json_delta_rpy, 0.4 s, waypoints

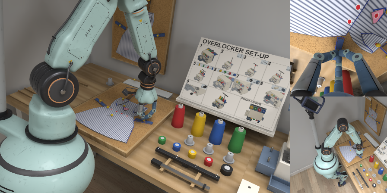R 329 -143 29, 3 1 -100, 100 -3 3, 0, tips 0 -7 146, 6 4 146, -6 4 146. Base. Camera -524 -574 668, 78 40 -49, 50 -86 9

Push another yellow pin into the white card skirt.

{"arm": {"position": {"x": 49.6, "y": 39.2, "z": 23.6}, "rotation": {"roll": 0.0, "pitch": -0.3, "yaw": 0.1}, "grip": 0.14, "thumb": {"thumb_x": 0.0, "thumb_y": -10.1, "thumb_z": 0.0}, "index": {"index_x": 9.8, "index_y": 4.9, "index_z": -0.2}, "middle": {"middle_x": -9.0, "middle_y": 5.0, "middle_z": -0.1}}, "base": {"forward": -0.5, "left": -0.3, "turn_left": 0.0}}
